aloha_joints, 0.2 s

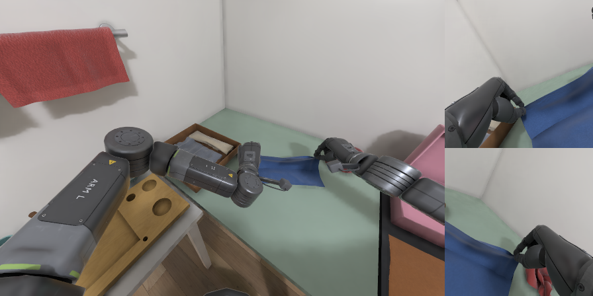R joints 74 61 -68 110 29 -42 64, 623 -238 865, 46 19 -87, 88 8 48, 0, tips 10 43 124, 17 51 125, 7 45 62, -10 43 56, -22 42 51. L joints 98 16 -111 105 0 -87 116, 607 -11 852, 70 -8 -71, -72 -7 -69, 0, tips 15 -36 125, 17 -50 125, 7 -45 62, -10 -43 56, -22 -42 51. Torso joints 175. Base. Head 12 32. Camera 171 16 1263, 73 17 -66, 20 -98 -4
[1.714, 0.278, -1.942, 1.836, 0.006, -1.515, 2.028, 0.00, 0.015, -0.036, 0.125, 0.017, -0.050, 0.125, 0.007, -0.045, 0.062, -0.010, -0.043, 0.056, -0.022, -0.042, 0.051, 1.287, 1.067, -1.190, 1.922, 0.501, -0.740, 1.111, 0.00, 0.010, 0.043, 0.124, 0.017, 0.051, 0.125, 0.007, 0.045, 0.062, -0.010, 0.043, 0.056, -0.022, 0.042, 0.051, 0.175, 0.000, 0.000, 0.000, 0.202, 0.550]

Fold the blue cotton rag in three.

[1.708, 0.274, -1.946, 1.852, -0.007, -1.541, 2.030, 0.00, 0.017, -0.062, 0.115, 0.022, -0.028, 0.115, 0.007, -0.045, 0.062, -0.011, -0.043, 0.056, -0.021, -0.041, 0.052, 1.262, 1.088, -1.178, 1.948, 0.465, -0.728, 1.139, 0.00, 0.017, 0.064, 0.115, 0.020, 0.031, 0.115, 0.007, 0.045, 0.062, -0.010, 0.044, 0.056, -0.021, 0.042, 0.051, 0.175, 0.000, 0.000, 0.000, 0.202, 0.550]
